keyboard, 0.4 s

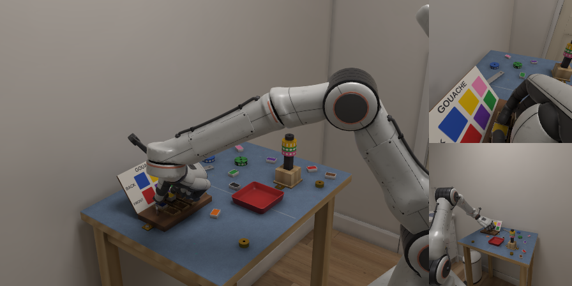R -144 703 1184, -38 86 33, 65 -1 76, 5, tips 25 46 155, 26 81 157, 9 64 89, -14 61 79, -31 59 72. Camera 739, -1 42 91, 100 3 0

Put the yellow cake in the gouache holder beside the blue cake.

> f7 x5
